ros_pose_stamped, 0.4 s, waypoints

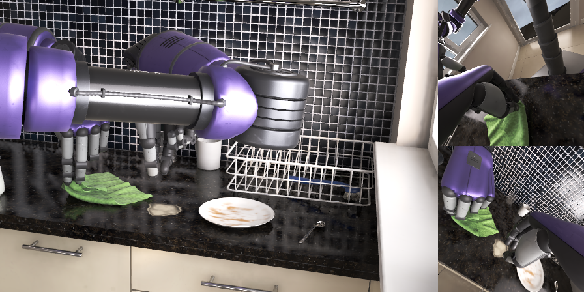R 637 150 136, 0 0 -100, 68 73 -1, 20, tips 26 59 218, 41 105 219, 11 105 219, -17 70 115, -37 68 104. L 485 356 73, 1 0 -100, 13 99 0, 0, tips 27 -68 218, 41 -89 219, 12 -90 220, -18 -75 98, -39 -73 89. Camera -12 -1170 614, 52 81 -27, 85 -53 4
right_pose: {position: {x: 0.6368, y: 0.1495, z: 0.1360}, orientation: {x: -0.366, y: -0.931, z: 0.003, w: 0.001}}
right_gripper: {position: 0.0203}
right_thumb: {thumb_x: 0.0265, thumb_y: 0.0588, thumb_z: 0.2178}
right_index: {index_x: 0.0414, index_y: 0.1052, index_z: 0.2192}
right_middle: {middle_x: 0.0111, middle_y: 0.1054, middle_z: 0.2192}
right_ring: {ring_x: -0.0173, ring_y: 0.0703, ring_z: 0.1153}
right_little: {little_x: -0.0371, little_y: 0.0684, little_z: 0.1044}
left_pose: {position: {x: 0.4855, y: 0.3561, z: 0.0734}, orientation: {x: 0.065, y: 0.998, z: 0.001, w: 0.004}}
left_gripper: {position: 0.0000}
left_thumb: {thumb_x: 0.0269, thumb_y: -0.0675, thumb_z: 0.2179}
left_index: {index_x: 0.0413, index_y: -0.0895, index_z: 0.2191}
left_middle: {middle_x: 0.0115, middle_y: -0.0898, middle_z: 0.2202}
left_ring: {ring_x: -0.0179, ring_y: -0.0748, ring_z: 0.0981}
left_little: {little_x: -0.0385, little_y: -0.0729, little_z: 0.0891}

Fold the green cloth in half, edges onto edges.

right_pose: {position: {x: 0.6365, y: 0.1497, z: 0.1363}, orientation: {x: -0.366, y: -0.931, z: 0.003, w: 0.001}}
right_gripper: {position: 0.0200}
right_thumb: {thumb_x: 0.0264, thumb_y: 0.0585, thumb_z: 0.2177}
right_index: {index_x: 0.0414, index_y: 0.1050, index_z: 0.2191}
right_middle: {middle_x: 0.0110, middle_y: 0.1058, middle_z: 0.2192}
right_ring: {ring_x: -0.0175, ring_y: 0.0703, ring_z: 0.1149}
right_little: {little_x: -0.0366, little_y: 0.0684, little_z: 0.1045}
left_pose: {position: {x: 0.4760, y: 0.3546, z: 0.0615}, orientation: {x: 0.070, y: 0.998, z: -0.001, w: 0.001}}
left_thumb: {thumb_x: 0.0285, thumb_y: -0.0914, thumb_z: 0.2098}
left_index: {index_x: 0.0386, index_y: -0.0794, index_z: 0.2150}
left_middle: {middle_x: 0.0104, middle_y: -0.0779, middle_z: 0.2138}
left_ring: {ring_x: -0.0184, ring_y: -0.0751, ring_z: 0.0974}
left_little: {little_x: -0.0371, little_y: -0.0722, little_z: 0.0899}
